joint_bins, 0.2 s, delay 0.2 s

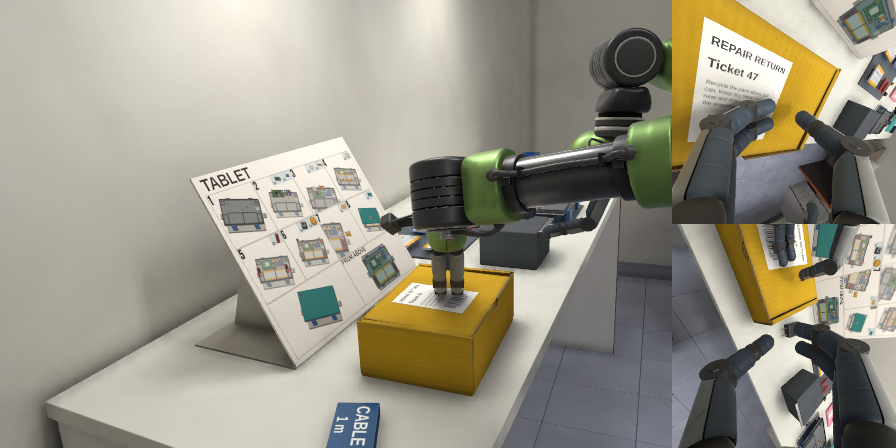R joints -21 -15 115 7 -95 26, 441 -89 965, 66 8 -74, 75 -14 65, 22, tips 0 -20 145, 12 19 146, -12 19 146. L joints -8 8 70 75 -61 87, 553 -3 901, 17 -49 -86, 28 -81 51, 22, tips 0 21 145, 12 -18 146, -12 -18 146. Torso joints 786. Base. Camera 276 757 1200, 50 -83 -26, -86 -50 -8

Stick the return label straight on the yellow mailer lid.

128 128 128 128 128 128 44 128 128 128 128 128 128 128 128 128 127 122 134 128 129 127 54 128 128 128 128 128 128 128 129 128 128 128 128 128
